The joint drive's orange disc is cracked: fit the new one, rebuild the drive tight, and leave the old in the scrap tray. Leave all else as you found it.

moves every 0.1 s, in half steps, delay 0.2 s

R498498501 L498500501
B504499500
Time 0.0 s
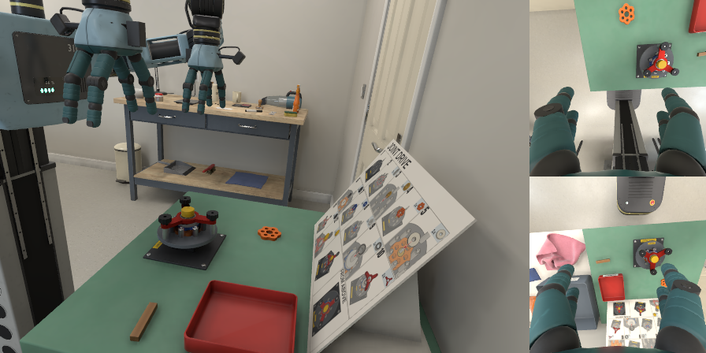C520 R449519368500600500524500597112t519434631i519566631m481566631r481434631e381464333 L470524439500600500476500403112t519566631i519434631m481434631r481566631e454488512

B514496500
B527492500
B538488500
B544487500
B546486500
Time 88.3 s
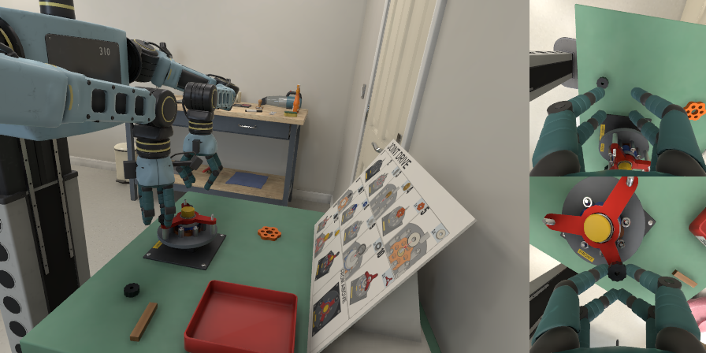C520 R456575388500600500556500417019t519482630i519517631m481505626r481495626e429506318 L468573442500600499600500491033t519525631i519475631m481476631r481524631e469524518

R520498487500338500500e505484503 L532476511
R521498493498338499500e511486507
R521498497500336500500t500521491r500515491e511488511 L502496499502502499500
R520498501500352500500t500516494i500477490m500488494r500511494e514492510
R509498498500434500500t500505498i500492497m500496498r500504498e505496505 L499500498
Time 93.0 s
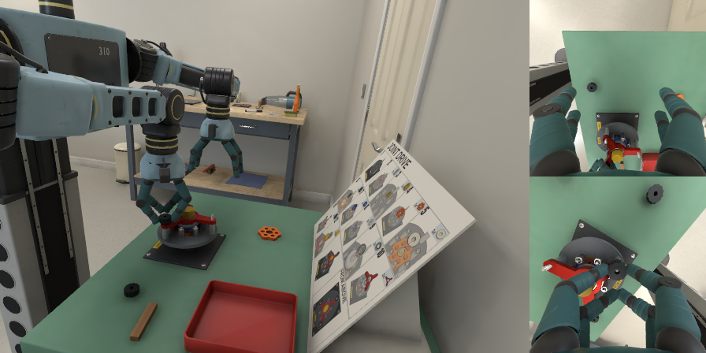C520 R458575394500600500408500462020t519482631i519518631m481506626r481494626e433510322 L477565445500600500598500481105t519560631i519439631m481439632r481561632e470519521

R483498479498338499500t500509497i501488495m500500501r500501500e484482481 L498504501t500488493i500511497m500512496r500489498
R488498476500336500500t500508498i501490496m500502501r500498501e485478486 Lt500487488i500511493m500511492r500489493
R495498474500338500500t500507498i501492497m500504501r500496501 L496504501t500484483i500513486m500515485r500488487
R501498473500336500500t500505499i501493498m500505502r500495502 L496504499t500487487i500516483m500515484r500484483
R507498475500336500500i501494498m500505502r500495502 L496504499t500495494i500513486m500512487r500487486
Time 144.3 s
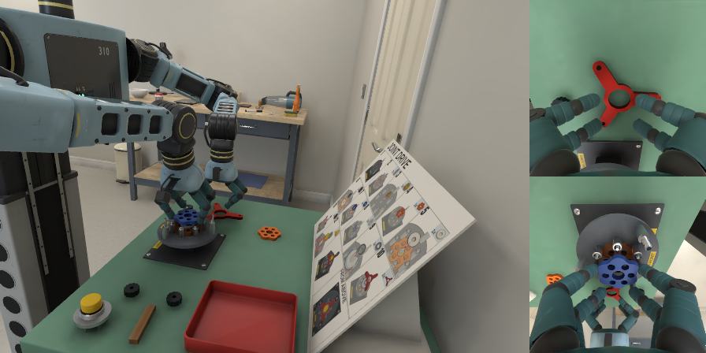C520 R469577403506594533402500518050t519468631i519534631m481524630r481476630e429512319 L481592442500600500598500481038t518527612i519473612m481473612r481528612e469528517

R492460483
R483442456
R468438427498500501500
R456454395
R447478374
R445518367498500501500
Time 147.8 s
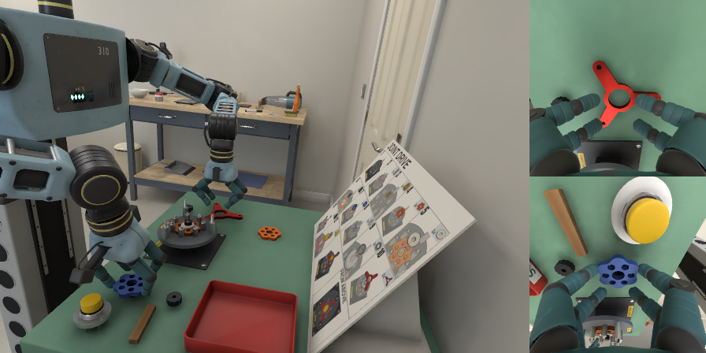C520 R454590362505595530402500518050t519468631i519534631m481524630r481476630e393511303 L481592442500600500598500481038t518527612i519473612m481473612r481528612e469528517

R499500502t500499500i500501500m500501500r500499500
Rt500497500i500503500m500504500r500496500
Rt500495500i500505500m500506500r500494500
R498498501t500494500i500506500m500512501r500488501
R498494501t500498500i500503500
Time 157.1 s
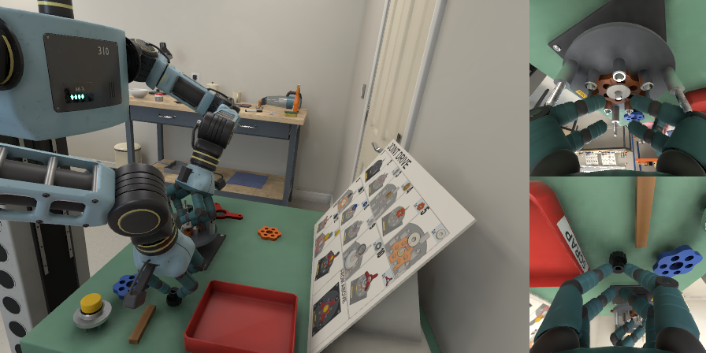C520 R474588360508589546402499518013t519486631i519515632m481509630r481490629e403514305 L465583396472588463580500440026t518521609i519479609m481479609r481521609e473536493

R498502501t500503499i500495498 L499504504t500495500i500505500m500505500r500495500
R498502501t500501500i500498500
R499502502500500500500t500499500i500501500m500501500r500499500 Lm500505500r500495500
Rt500497500i500503500m500504500r500496500 Lt500495500i500505500m500505500r500495500
Rt500495499i500505499m500506500r500494500 Lt500499500i500501500m500501500r500499500
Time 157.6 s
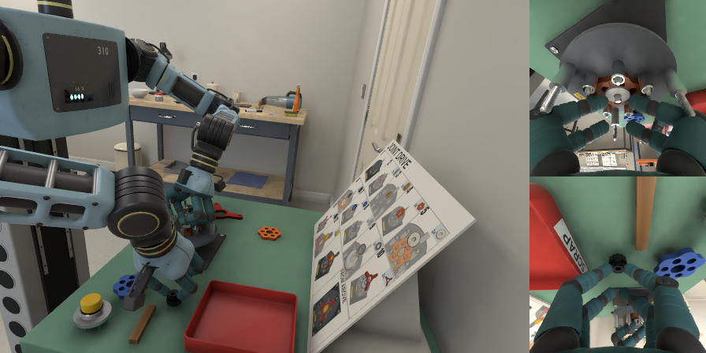C520 R474590360509589545402500519014t519486632i519516632m481509630r481490629e403515305 L465584396472589463580500440019t518518609i519483609m481483609r481517609e473536493

R499496504t500495500r500495500 Lt500498498i500503498m500503498r500498498
R499492504i500502500m500504500
R499482504t500499500m500504501r500497501 Lt500497498i500504497m500503498r500497498
R499476502i500499500m500504501r500497501 Li500504498
R499478502 Lt500497499m500501500
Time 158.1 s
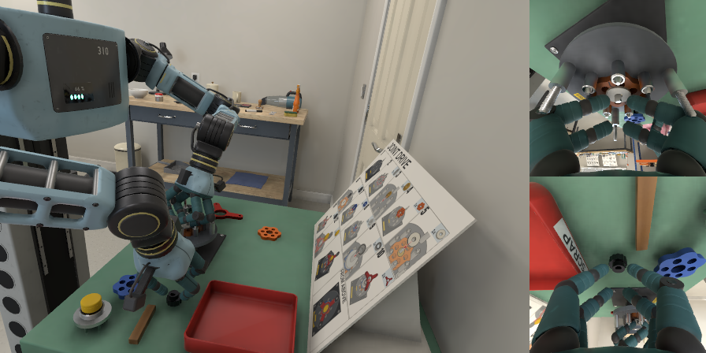C520 R474589360508589545402500519024t519481631i519520631m481515630r481485629e403515305 L465584396472589463580500440017t518517609i519484609m481487608r481514607e473536493

Rr500497501 Lr500499500
hold
Rm500501501
hold
hold
L499500504
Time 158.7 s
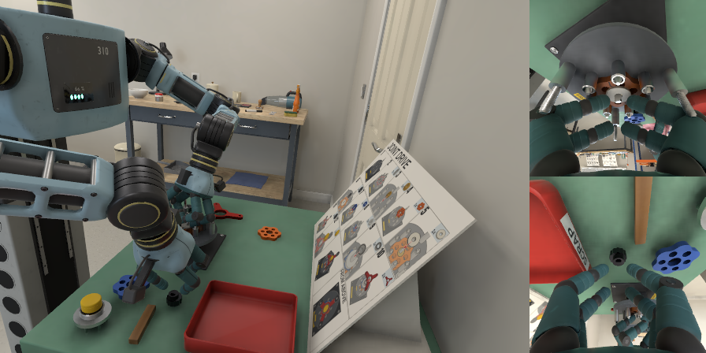C520 R474586360508589545402500519023t519481631i519520631m481519631r481481631e403514305 L465584396472589463580500440017t518517609i519484609m481488607r481512607e473536493

hold
R497498503 L499496504
L499494504
L499492504
L499488504
L499486504
L499482504
L499478504t500498500m500499501r500501501
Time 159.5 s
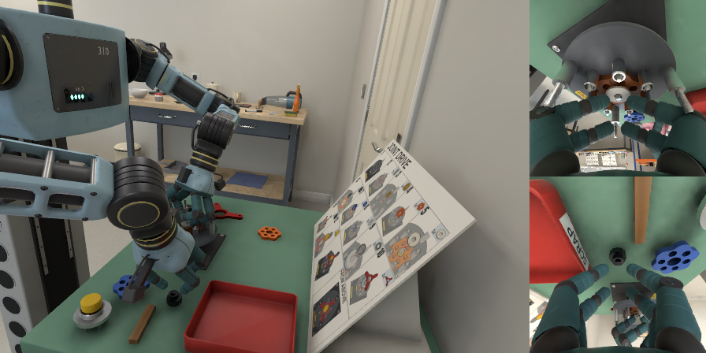C520 R474586360508589545402500519023t519481631i519520631m481519631r481481631e403514305 L465583396472589463580500440017t518517609i519484609m481488607r481512607e473536493

L499476504
L498482501
Lt500497498
L498496501
hold
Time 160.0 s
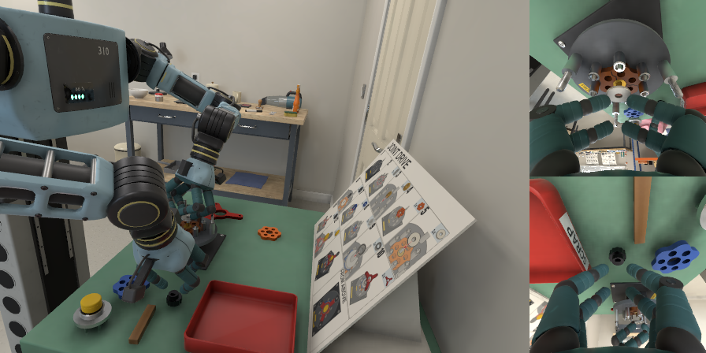C520 R474586360508589545402500519023t519481631i519520631m481519631r481481631e403514305 L465579396472588462580500440017t519517610i519484609m481487608r481512608e473535493

hold
R498482516496504501500 L502482515
R497464532491508502500t500494500i500505500m500506500r500494500 L505466535
R497440565482518504500t500483500i500517500m500518500r500482500 L512454570
R497426595473526507500e560468516 L517450606
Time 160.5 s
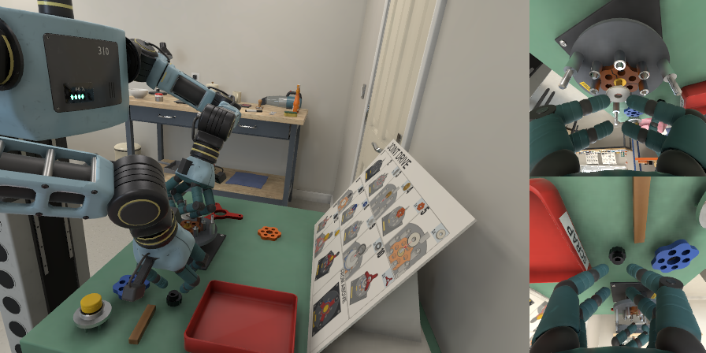C520 R474585361509589544402500520023t519481631i519520631m481519631r481481631e403514305 L465578397472588463580500440017t519517609i519484609m481487608r481513608e474534494

R497416626468534510500 L523456639
R496418644466538512500 L528462659
R495432656465540513500 L529472669
R494452660465540515500t500499500 L530478672t500498499m500501499
R494494645466540518500 L527488663i500505497r500499499
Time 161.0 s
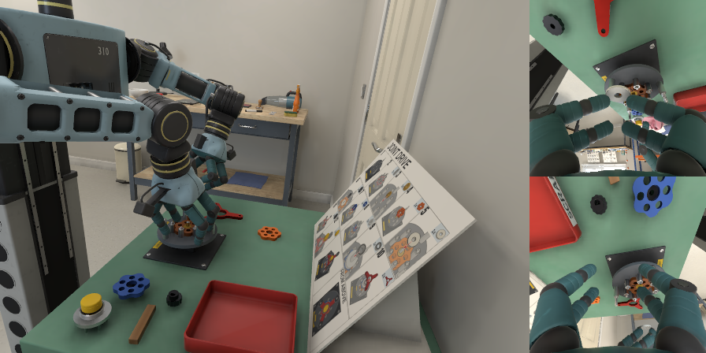C520 R473571381510596526408499538055t519464631i519536631m481536631r481464631e415508309 L469569419473588462581499441017t519517609i519484609m481487608r481513608e470529512

R494532621469538516500 L524494647
R495556579475530514500 L518504617
R496558545483522510500 L513510582
R498542516 L506510547
Li500503498m500499500r500501501
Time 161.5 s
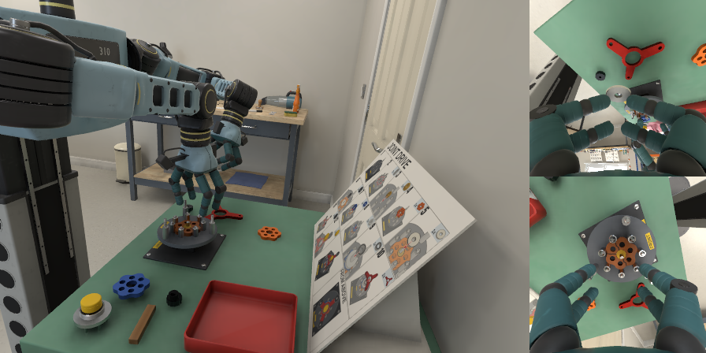C520 R473573405502600502420500560057t519464631i519536631m481537631r481464631e441507332 L475568449472588462580499441016t519517609i519484609m481488607r481512607e456520536

L498502506
R496502499500500500500
hold
hold
hold
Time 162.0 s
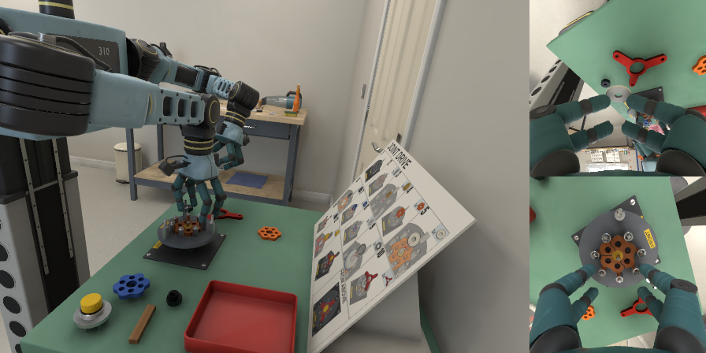C520 R473577406500600500422500563057t519464631i519536631m481537631r481464631e444509336 L476569453472588462580500440017t519517609i519484609m481487607r481513608e452518539

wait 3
R497500497 L497498495
hold
hold
L497500497
R499498498
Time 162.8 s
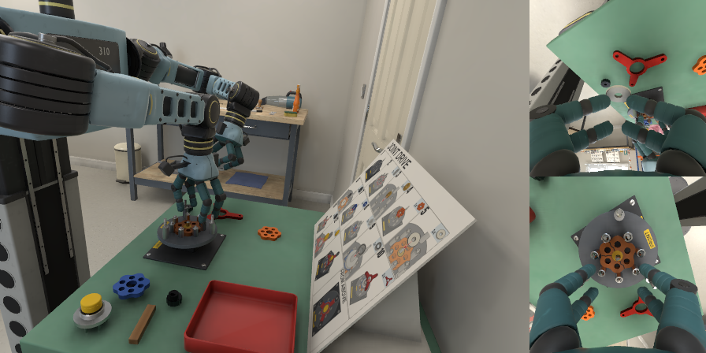C520 R473577406500600500422500563057t519464631i519536631m481537631r481464631e444509336 L476569452472588462580500440017t519517609i519484609m481487607r481513608e452518539

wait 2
R499506498
R499516498
R499524498
R498530499
R498528499
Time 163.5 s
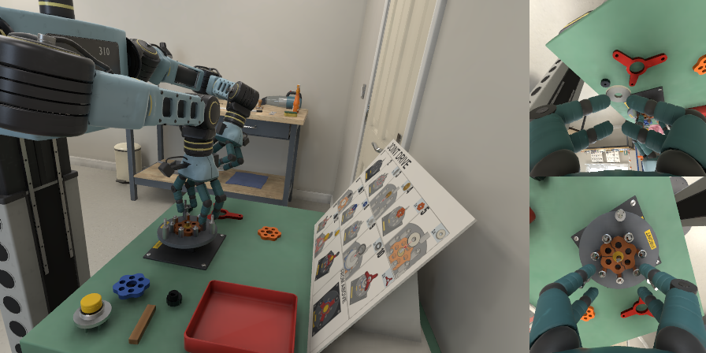C520 R473578406500600500422500563057t519464631i519536631m481537631r481464631e444509336 L476569452472588462580500440017t519517609i519484609m481487607r481513608e453518539

R498526499
R496518499
hold
hold
R499502498
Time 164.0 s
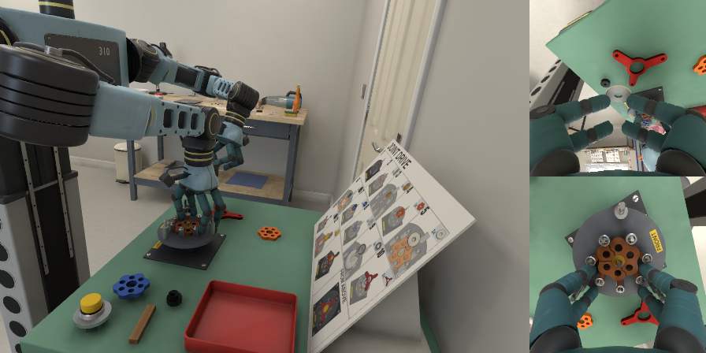C520 R473584406500600500422500563057t519464631i519536631m481537631r481464631e444512337 L476569452472588462580500440017t519517609i519484609m481487607r481513608e453518539

Rt500505500i500495500m500495500r500505500
hold
Rt500505500m500494500r500505500
Rt499500500i500500499r500505500
Rm500495500r500505500
Rt500499500m500495500r500505500
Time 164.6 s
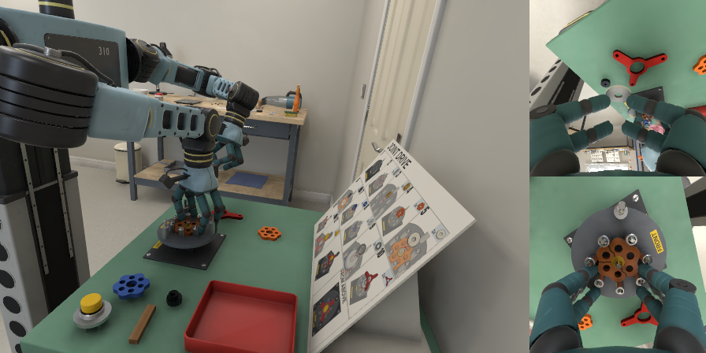C520 R473584406500600500422500563052t519467631i519534631m481534631r481467631e444512337 L475569452472588462580500440017t519517609i519484609m481487607r481513608e453518539

hold
Ri500500501m500495500
Rm500495500
R499502498500502500500t500501500i500499501m500499500
Rt500504499i500493499m500494499r500506499
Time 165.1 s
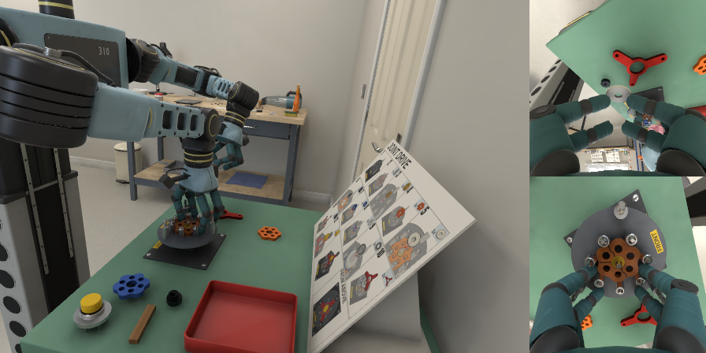C520 R473584406500600500422500563053t519466631i519535631m481532631r481473631e444512337 L476569452472588462580500440017t519517609i519484609m481487607r481513608e453518539

Rt500505499m500494499
Rm500493499r500506499
Rt500505500i500493500
Rm500499500
R496500499498500501500m500498500
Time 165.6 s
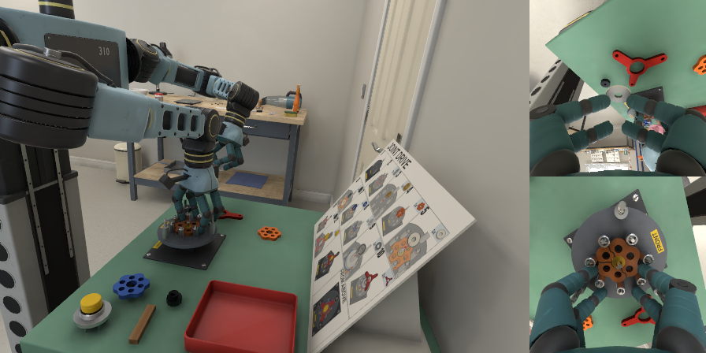C520 R473584405500600500423500563051t519467631i519534631m481527631r481478630e444512337 L476569452472588462580500440017t519517609i519484609m481487607r481513608e453518539

R498500499495500505500
R498498501492500506500
R498496501490500508500
R498494499
R498490499
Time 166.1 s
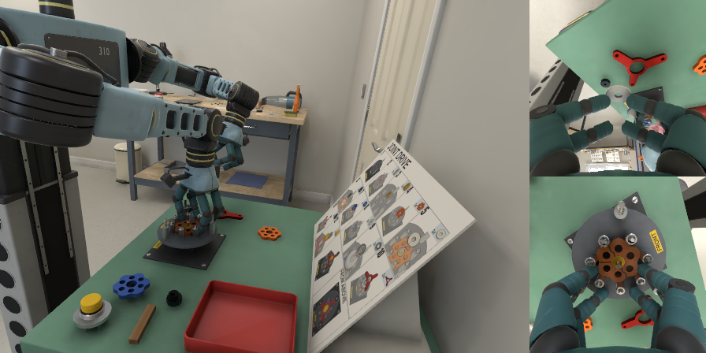C520 R473584406497600497423500563050t519468631i519534632m481524630r481479630e445512338 L476569452472588462580500440017t519517609i519484609m481487607r481513608e453518539

R498486499
R498480499
R497474497e501484498
R497470497502500499500e499482496
R499476498e501482498
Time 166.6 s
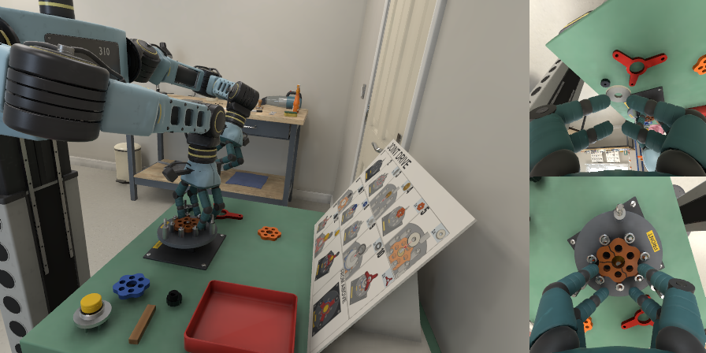C520 R473582406495600495423500563050t519468631i519534632m481524630r481479630e446511340 L476569452472588462580500440017t519517609i519484609m481487607r481513608e453518539

R498484499e499490496
hold
hold
hold
hold
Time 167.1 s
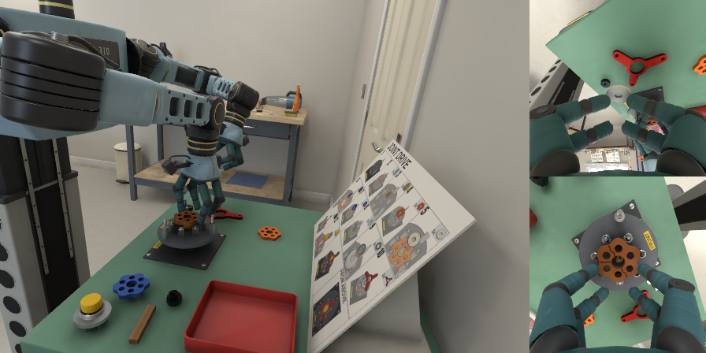C520 R473578406496600496423500563050t519468631i519534632m481524630r481479630e446508339 L476569452472588462580500440017t519517609i519484609m481487607r481513608e453518539

R500480494
R504460486
R516440463
R532436434501500498500
R549452401502500499500
R561476380
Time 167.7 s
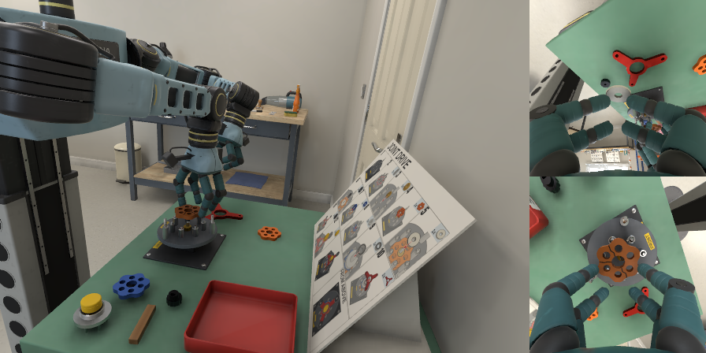C520 R474572403496600496423500563050t519468631i519534632m481524630r481479630e445506337 L476569452472588462580500440017t519517609i519484609m481487607r481513608e453518539

R569504367502500499500
R570524364501500496500
R569540365501500496500
R567552367501500496500
R566562369501500496500
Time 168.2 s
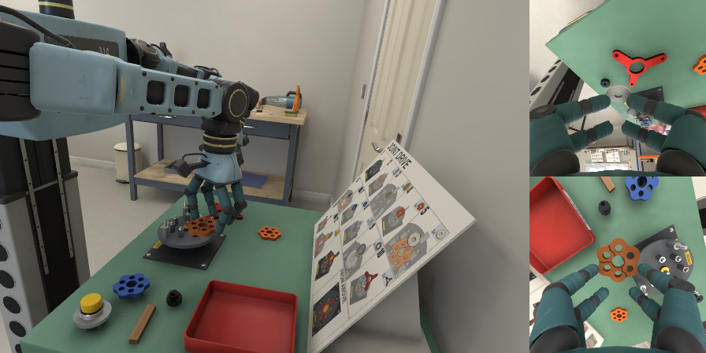C520 R487570380497600498423499563050t519468631i519534632m481524630r481479630e437504326 L476569452472588462580500440017t519517609i519484609m481487607r481513608e452518539

R563570374
R558574385501500496500
R547574401
R536566429
R523556454499500496500
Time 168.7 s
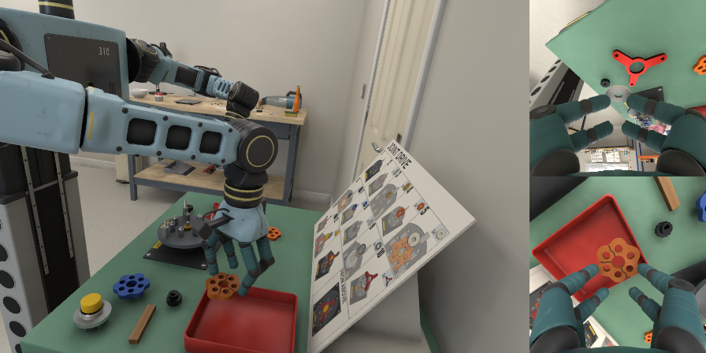C520 R500582355498600500422499563050t519468631i519534632m481524630r481479630e434510322 L476569452472588462580500440017t519517609i519484609m481487607r481513608e452518539

R511544476
R503534490
R499524498
R498516499
hold
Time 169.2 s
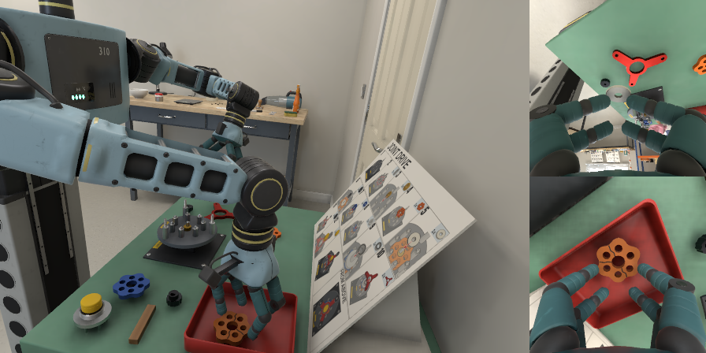C520 R504592347499600500422500563050t519468631i519534632m481524630r481479630e434515324 L476569452472588462580500440017t519517609i519484609m481487607r481513608e452518539

hold
R498500501
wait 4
R498498501
hold
hold
R498500501t500502500i500496500
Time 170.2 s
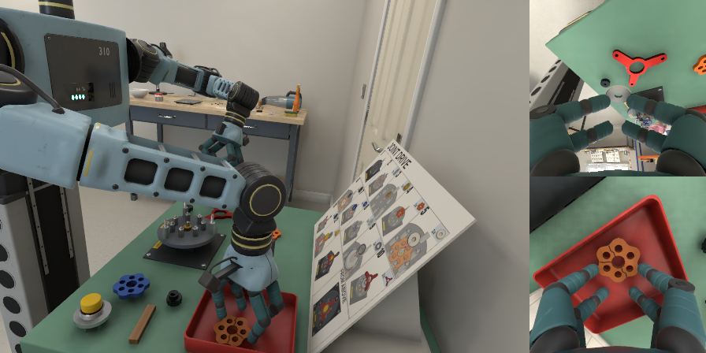C520 R504594347500600500422500563050t519468631i519534632m481524630r481479630e434516325 L476569452472588462580500440017t519517609i519484609m481487607r481513608e452518539

Rt500499500i500499500
Rt500498500i500502500m500502500r500498500
R498500499t500496500i500504500m500505500r500495500
R498496499t500494500i500507500m500512501r500487501
R498492499t500496500i500504500r500487501
R498484499t500499500i500499500r500489501
R498474501500498500500t500502500i500497499m500504500
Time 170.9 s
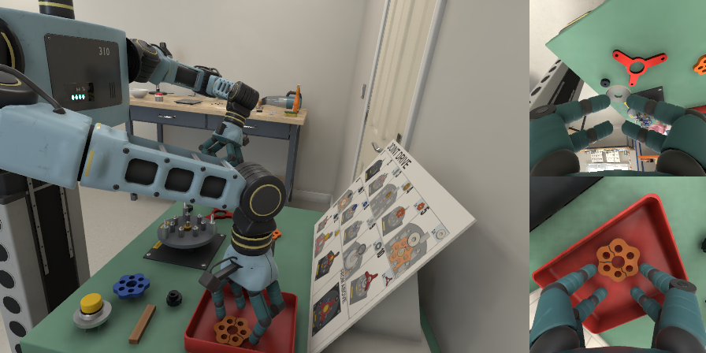C520 R504594347500600499422500563058t519464631i519537632m481528631r481475630e435516325 L476569452472588462580500440017t519517609i519484609m481487607r481513608e452518539

R497458505500488500500
R496444515500474500500r500498500
R498430547500444500500m500501500
R498424584500418500500e520466518
R500434622500396500500e537470539
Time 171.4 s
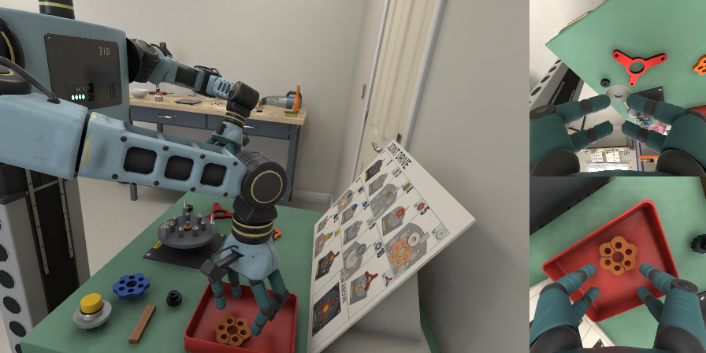C520 R504588348500600499419500559057t519463631i519536631m481536631r481464631e434513324 L476569452472588462580500440017t519517609i519484609m481487607r481513608e452518539

R502454648500384500500e548478559
R502476662500380500500
R503494665500378500500
R503508665502378501500
R504518661502378501500
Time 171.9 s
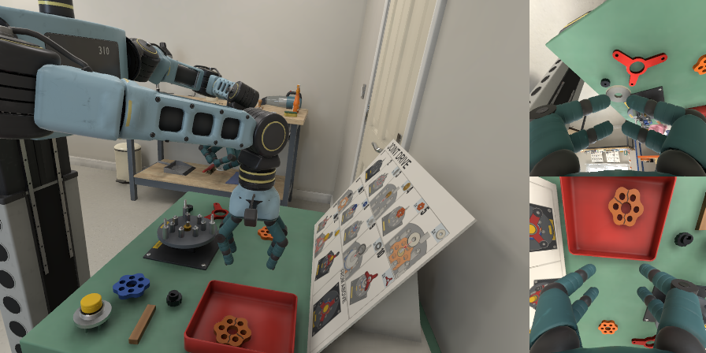C520 R505577370500600499400500497057t519464631i519536631m481536631r481464631e440508331 L476569452472588462580500440017t519517609i519484609m481487607r481513608e453517539

R505526657502378501500
R507534651501380498500
R507540636501382498500
R509542620502388499500
R507540591502408499500
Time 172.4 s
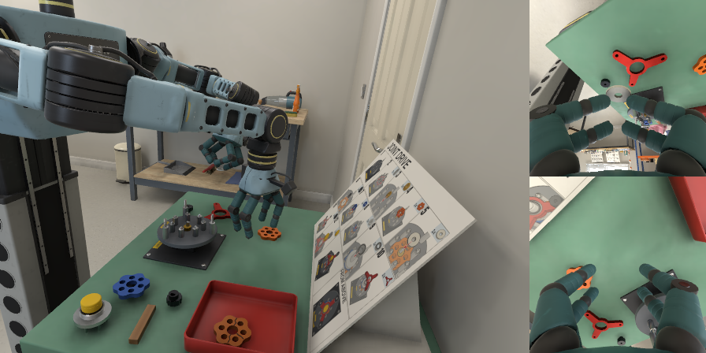C520 R506581402499600500435499424057t519464631i519536631m481536631r481464631e450511352 L476569452472588463580500440017t519517609i519484609m481487607r481513608e453517539

R506534562502432499500
R501522533501460496500
R501512513
hold
hold
